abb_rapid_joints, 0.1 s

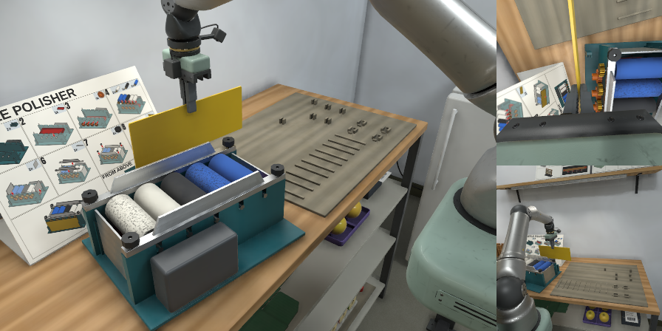R joints -20 47 -16 66 12 69 103, 674 130 1039, 0 -1 -100, -99 15 0, 4. Torso joints 573. Base. Camera 34 733 1408, 53 -67 -52, -79 -62 0
MoveAbsJ [-20.1,46.6,-15.6,66.2,11.8,68.6,103.5], vmax, fine, tool0;
g_MoveTo 3.6;
Set_torso [573.3];
Set_base [0.0,0.0,0.0];

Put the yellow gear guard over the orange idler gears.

MoveAbsJ [-24.2,47.8,-15.8,62.5,11.9,71.2,109.2], vmax, fine, tool0;
g_MoveTo 0.3;
Set_base [0.0,-0.1,0.0];
